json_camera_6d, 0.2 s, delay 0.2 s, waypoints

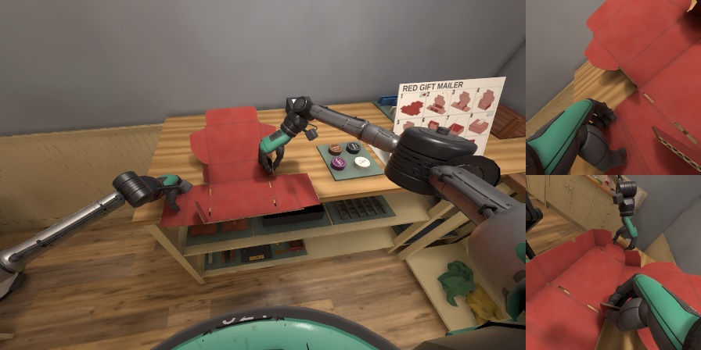R 28 -25 670, 0 75 67, -98 14 -15, 0, tips 15 39 124, 21 52 125, 4 53 125, -12 53 122, -28 52 110. L -276 81 635, 0 66 75, 10 75 -66, 53, tips 15 -15 124, 21 -83 125, 4 -82 125, -12 -83 122, -27 -86 110. Base. Head -9 47. Camera 546, 0 -67 -75
{"right": {"position": [0.028, -0.025, 0.670], "rotation": [0.200, 0.652, -0.731, -0.980, 0.136, -0.147], "gripper": 0.000, "thumb": [0.015, 0.039, 0.124], "index": [0.021, 0.052, 0.125], "middle": [0.004, 0.053, 0.125], "ring": [-0.012, 0.053, 0.122], "little": [-0.028, 0.052, 0.110]}, "left": {"position": [-0.276, 0.081, 0.635], "rotation": [0.995, -0.080, 0.067, 0.105, 0.746, -0.657], "gripper": 0.053, "thumb": [0.015, -0.015, 0.124], "index": [0.021, -0.083, 0.125], "middle": [0.004, -0.082, 0.125], "ring": [-0.012, -0.083, 0.122], "little": [-0.027, -0.086, 0.110]}, "base": [0.000, 0.000, 0.000], "head": [-0.151, 0.821]}

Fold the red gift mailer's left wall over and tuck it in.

{"right": {"position": [0.027, -0.003, 0.666], "rotation": [0.104, 0.842, -0.529, -0.994, 0.101, -0.034], "gripper": 0.000, "thumb": [0.017, 0.054, 0.119], "index": [0.020, 0.046, 0.123], "middle": [0.004, 0.049, 0.124], "ring": [-0.012, 0.050, 0.121], "little": [-0.027, 0.051, 0.109]}, "left": {"position": [-0.277, 0.092, 0.643], "rotation": [0.994, -0.077, 0.071, 0.105, 0.734, -0.671], "gripper": 0.054, "thumb": [0.015, -0.013, 0.124], "index": [0.021, -0.082, 0.125], "middle": [0.004, -0.083, 0.125], "ring": [-0.012, -0.083, 0.122], "little": [-0.027, -0.086, 0.110]}, "base": [0.001, 0.000, 0.000], "head": [-0.151, 0.820]}
